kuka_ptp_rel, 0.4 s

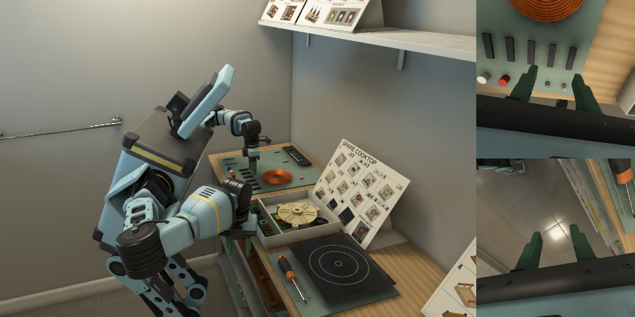R joints 149 73 -112 135 -76 90 -32, 351 -306 152, 0 1 -100, 100 4 0, 44. L joints 122 84 -93 137 93 -92 71, 335 352 99, 0 0 -100, 31 -95 0, 54. Torso joints 410. Base. Camera 484 -1158 855, -13 90 -42, 99 12 -4

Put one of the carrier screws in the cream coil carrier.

R: PTP_REL {A1 0.00, A2 -0.31, A3 0.04, A4 0.01, A5 0.08, A6 -0.05, A7 0.27}
L: PTP_REL {A1 -0.06, A2 0.21, A3 -0.05, A4 -0.13, A5 -0.05, A6 0.10, A7 -0.35}
SET_base({forward -8.4, left -56.2, turn_left 3.55})
